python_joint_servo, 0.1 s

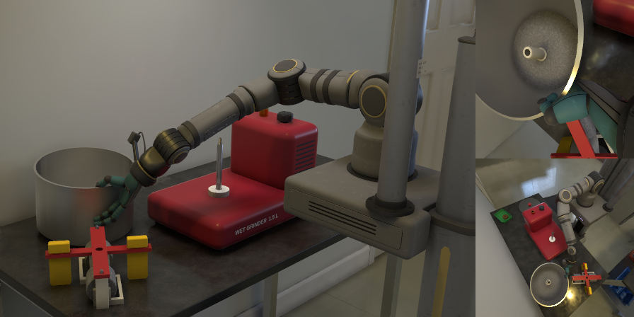R joints 6 90 66 83 55 -31 28, 532 410 118, 41 89 -19, 20 -29 -94, 42, tips 34 36 70, 9 87 102, 1 94 104. Torso joints 586. Base. Camera -679 1228 731, 65 -69 -33, -72 -70 4
arm.servo_j([0.097, 1.575, 1.155, 1.444, 0.958, -0.533, 0.496])
arm.gripper.move(0.042)
arm.move_thumb(0.034, 0.036, 0.070)
arm.move_index(0.009, 0.087, 0.102)
arm.move_middle(0.001, 0.094, 0.104)
torso.move(0.586)
base.move(0.000, 0.000, 0.000)

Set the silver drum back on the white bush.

arm.servo_j([0.114, 1.560, 1.173, 1.495, 0.826, -0.579, 0.571])
arm.gripper.move(0.039)
arm.move_thumb(0.026, 0.036, 0.069)
arm.move_index(0.018, 0.086, 0.104)
arm.move_middle(0.004, 0.090, 0.105)
